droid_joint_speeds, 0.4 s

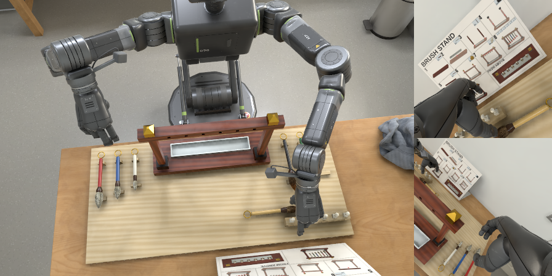R joints 130 58 -67 89 89 -101 23, 521 -332 324, -1 0 -100, 99 17 -1, 40, tips 15 19 124, 24 75 125, 6 74 125, -10 40 66, -21 39 59. L joints 123 20 -115 55 90 -51 39, 771 170 107, 7 1 -100, -100 1 -7, 56, tips 16 2 125, 15 -94 125, 6 -43 74, -10 -40 66, -22 -40 59. Torso joints 132. Base. Camera 919 -103 1090, -41 3 -91, 11 99 -2

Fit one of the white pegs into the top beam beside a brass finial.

[0.00, 0.00, 0.00, 0.00, 0.00, 0.00, 0.00, 0.58, 0.000, 0.000, 0.000, 0.000, 0.000, 0.000, 0.000, 0.000, 0.000, 0.000, 0.000, 0.000, 0.000, 0.000, 0.000, -0.05, 0.01, 0.00, 0.02, -0.04, 0.03, 0.04, 0.71, -0.001, -0.035, 0.000, -0.001, 0.038, 0.000, 0.000, 0.000, 0.000, 0.000, 0.000, 0.000, 0.000, 0.000, 0.000, 0.000, 0.000, 0.000, 0.000]
